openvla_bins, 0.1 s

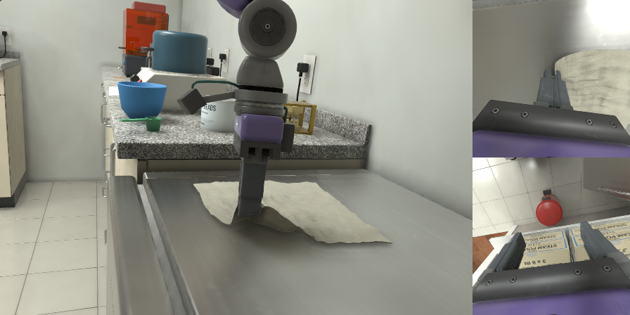R -381 -52 88, -10 96 26, 94 0 35, 94. L 17 65 501, -9 98 17, -9 -18 98, 3. Camera 1082, 10 -96 -26

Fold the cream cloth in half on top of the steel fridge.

128 128 128 128 128 128 255 131 121 132 119 139 132 14
